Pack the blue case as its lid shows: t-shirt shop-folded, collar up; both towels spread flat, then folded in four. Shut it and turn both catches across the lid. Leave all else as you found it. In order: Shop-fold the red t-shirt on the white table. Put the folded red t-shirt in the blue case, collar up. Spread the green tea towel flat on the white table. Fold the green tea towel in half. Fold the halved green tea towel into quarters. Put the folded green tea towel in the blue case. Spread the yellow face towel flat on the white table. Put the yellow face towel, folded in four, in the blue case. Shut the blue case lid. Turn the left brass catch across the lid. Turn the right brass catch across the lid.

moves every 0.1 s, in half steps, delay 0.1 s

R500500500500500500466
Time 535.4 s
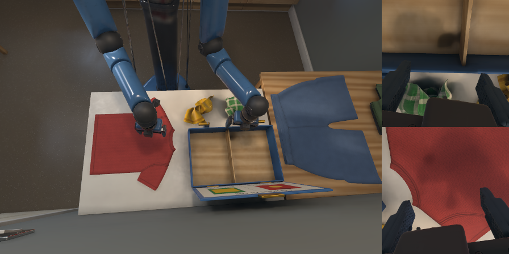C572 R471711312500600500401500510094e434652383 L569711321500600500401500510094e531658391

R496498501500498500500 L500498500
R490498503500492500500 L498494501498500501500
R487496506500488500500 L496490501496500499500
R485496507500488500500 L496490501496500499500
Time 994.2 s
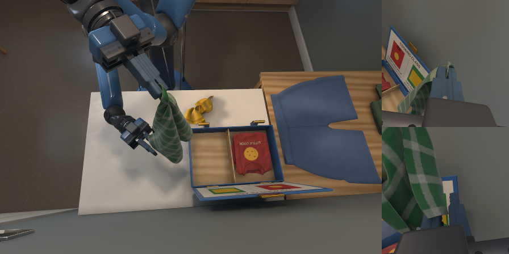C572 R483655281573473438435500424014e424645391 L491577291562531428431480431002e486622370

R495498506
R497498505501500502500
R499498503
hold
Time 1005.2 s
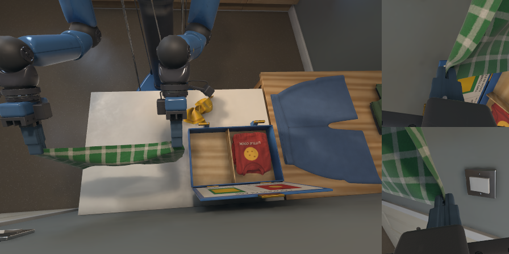C572 R411628273505557418503418443002e416643384 L498627279505557418496582557002e516642387

hold
hold
hold
hold
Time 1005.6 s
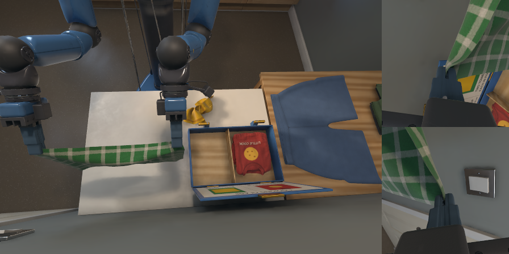C572 R411627273505558418503418442002e416643383 L498627278505557418497582557002e516642387

hold
L501502502
R501506502e500508500 L501508502e500508500
R501520502e500520500 L500518500e500520500
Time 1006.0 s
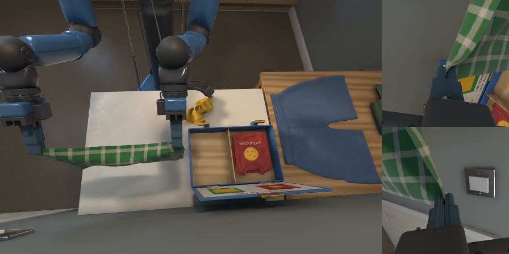C572 R411627273505558418503418442002e416643383 L498627279505557418496582557002e516642387

R500532500e500534500 L500532500e499532498
R499542498e501540502 L500542500e501540502
R500552500e500544506 L500552500e502544506
R500550500e500544506 L500550500e501544504
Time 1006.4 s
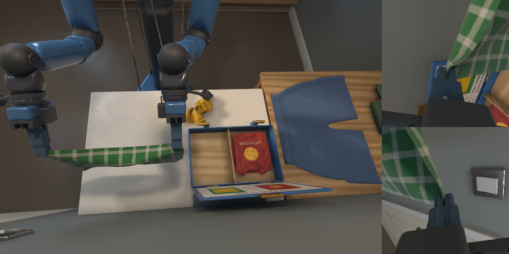C572 R411634273505558418503418442002e416650384 L498634279505557418496582557002e516648387

R500542500e501542502 L500542500e500542500
R501538502e500540500 L501538502e499540498
R501538502e500540500 L501540502e500540500
R500538500e500540500 L500540500e500540500
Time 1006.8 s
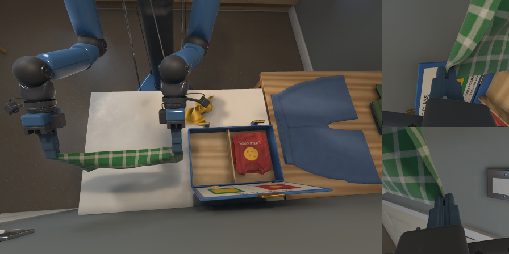C572 R411645273505558418503418442002e416659384 L498645279505557418496582557002e516658388

R500538500e500540500 L500538500e499540498
R500538500e500540500 L500538500e499540498
R500536500e499540498 L500536500e499540498
R500538500e500540500 L500538500e499540498
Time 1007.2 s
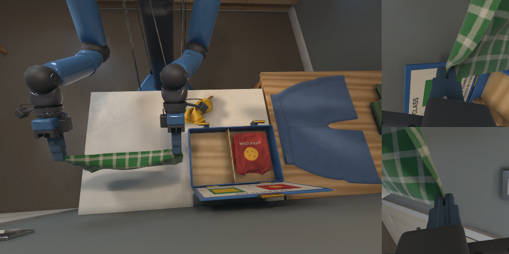C572 R411654273505558418503418442002e416668384 L498654279505557418496582557002e516667388

R500538500e500540500 L500538500e500540500
R501538502e500540500 L501538502e500540500
R501532502e499540496 L501532502e499538496
R500520500e498530492 L500520500e498530492
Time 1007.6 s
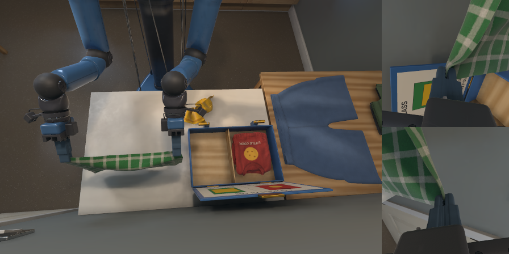C572 R411662273505558418503418442002e416677384 L498662278505557418496582557002e516675388

hold
R498500501
L501500502
hold
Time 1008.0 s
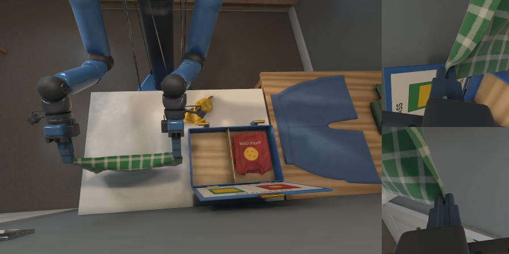C572 R411665273505558418503418442002e416680383 L498665278505557418496582557002e516679387

hold
hold
R501508502502500499500 L503508501502500499500
R500516506504500501500 L506516505504500501500
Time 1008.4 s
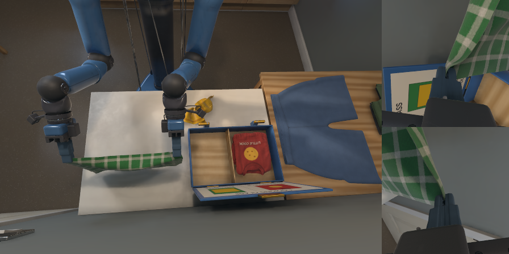C572 R411665273505558418503418442002e416680383 L499665278505557418496582557002e516679387

R500520508504500501500 L507520508506502500500
R501522510504498501500 L505522511506502500500
R500526513506498500500 L506526513508500500500
R498528515508500500500 L507528515509500501500
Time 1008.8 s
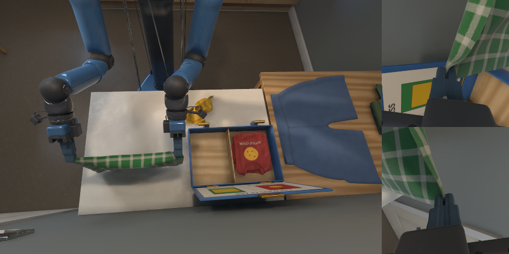C572 R411669275505560420504420440002e416681385 L500669280504560420497580560002e517680389

R499528517509500501500 L505530517509500501500
R500528519509500501500 L506530519508500500500
R499530523506500500500 L505528524508500500500
R499530530506500500500 L503528530508500500500
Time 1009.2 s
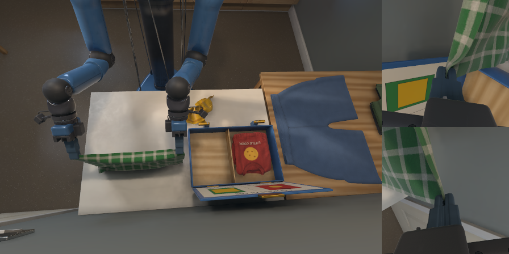C572 R411675278505565424504424435002e416682388 L501675283504565424496576565002e518681392

R501528535509500501500 L502528535508500500500
R499530538509500501500 L501530537509500501500
R500532540509500501500 L502532539509500501500
R500534542509500501500 L500534542508500500500
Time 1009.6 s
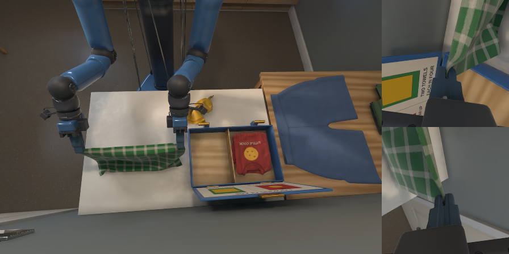C572 R410682285504569428504428431002e417684395 L502682291504570428496572570002e520683397

R500536540511500501500 L500536542511500501500
R498538540513500500500 L500538542511500501500
R498538540513500500500 L500540540513500500500
R500540540511500501500 L498540540513500500500
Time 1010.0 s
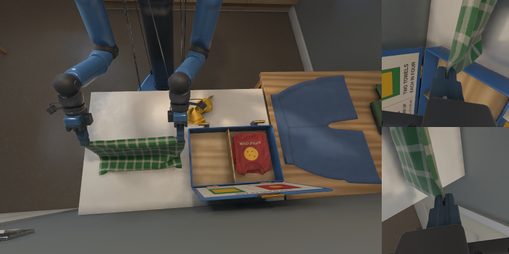C572 R410690294504575434504434425002e418685402 L502690300503575434496566575002e522685405

R500542540511500501500 L498540540513500500500
R499542542513500500500 L499542542513500500500
R499542542513500500500 L498542540513500500500
R498542540513500502500 L498542540513500500500
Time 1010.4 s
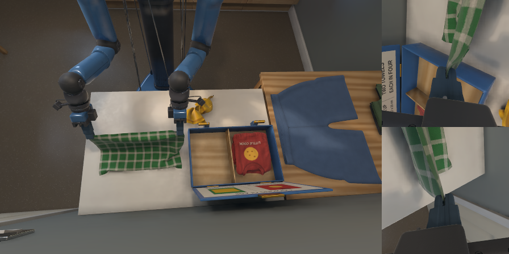C572 R410699303504580440505440420002e419686410 L501699309503581441496559580002e524685411

R498542540513500502500 L498542540513500502500
R498542540513500500500 L500542540513500502500
R497540539513500500500 L500542540513500500500
R497540539513500500500 L497540539513500500500
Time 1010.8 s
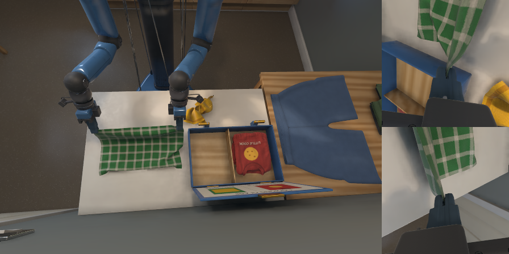C572 R410708312503585448505448415002e420686417 L501708318503586449495551586002e526686418

R497538537513500500500 L497538537513500500500
R499538536513500500500 L497536537511500501500
R498536534511500501500 L499536536511500501500
R499534536511500501500 L498534534511500501500
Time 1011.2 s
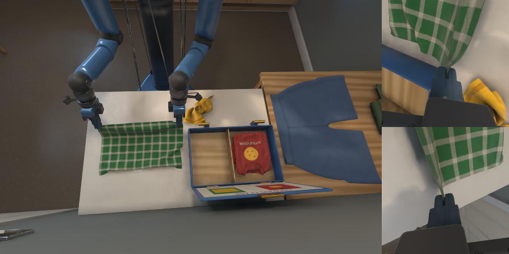C572 R409717320503590456505456410002e421685422 L501717326502590456495544590002e528686422

R498530534511500501500 L498530534511500501500
R497528532511500501500 L498528534511500501500
R497526530509500501500 L497526532509500501500
R499524530509500501500 L499524530508500500500
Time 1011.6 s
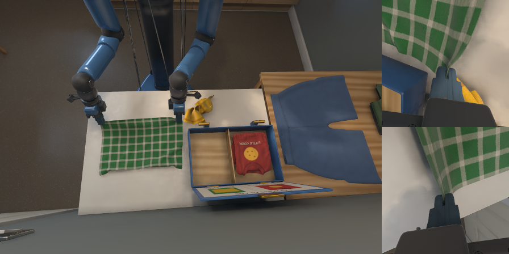C572 R409724328503593464505463407002e422685426 L500724333502593464495536593002e530685426

R499520530506500500500 L498522528508500500500
R498518526506500500500 L498518526507500502500
R499516523506500500500 L499516523507500502500
R500514521506500500500 L500514521506500500500
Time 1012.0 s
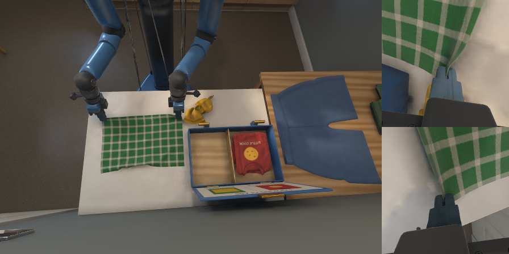C572 R408729334502595468505468405002e423684430 L500729340501595469494531595002e532685430

R500512519504500501500 L500512519
R498510515504500501500 L498510515504500499500
R499506509 L499506509
hold
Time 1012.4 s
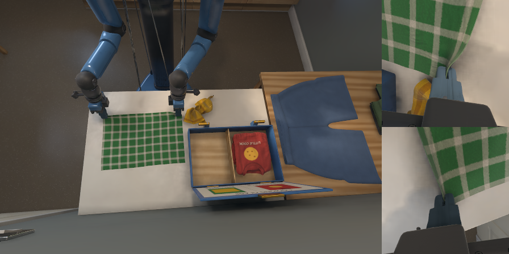C572 R408732338502596472506472404002e423684433 L500732344502596472494528596002e533685432

hold
hold
hold
R501492497 L501492497
R500486494 L501486496
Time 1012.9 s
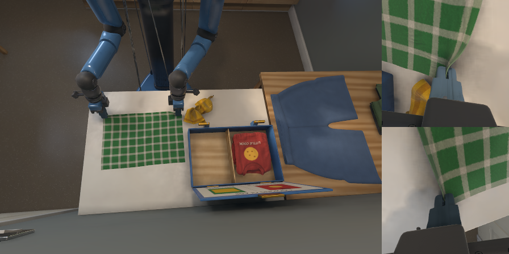C572 R408732339502596472506472404002e423684433 L499732344502596473494527596002e533685431

R500484492 L501484491
R501484489 L501484489
R502480487 L500480487503500501500
R502478485502500499500 L500478485
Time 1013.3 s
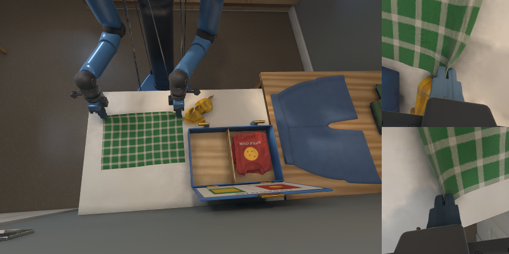C572 R408729337502596472505472404002e423684431 L500729343502596473494527596002e532685430

R501478483 L502478485
R500476481 L501476483
R502476479503500501500 L502476480502500499500
R500478475 L502478479
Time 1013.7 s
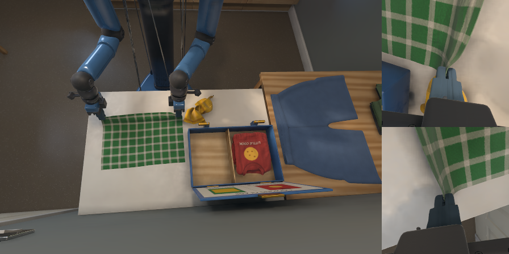C572 R409724333502596473505473404002e422685426 L500724339501596473494527596002e530686426

R502480472 L502480474502500499500
R503480470502500499500 L502480472504500499500
R503480468504500501500 L501480470504500501500
R502480466506500500500 L503480468504500501500
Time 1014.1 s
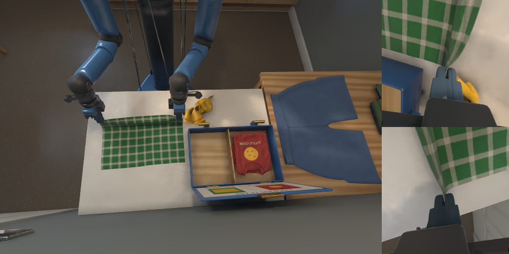C572 R409719327502597474506474404002e420686418 L500719334501597475494525597002e527686419

R503480461506500500500 L503480463504500501500
R502482460506500500500 L503482461506500500500
R503484457506500500500 L503484461506500500500
R503486455504500501500 L504486459504500501500
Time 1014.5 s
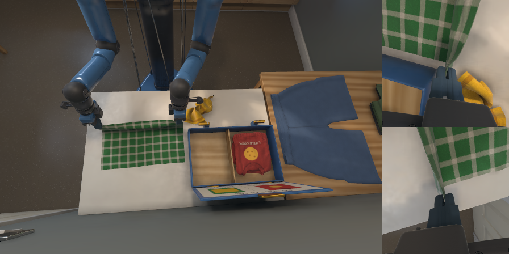C572 R410715319501598479506479402002e418685406 L501715326501598479494521598002e524685409

R503490455504500501500 L504490459504500501500
R503496455506500500500 L502496460506500500500
R503500457508500500500 L503502461510500499500
R503506457511500501500 L505506461513500500500
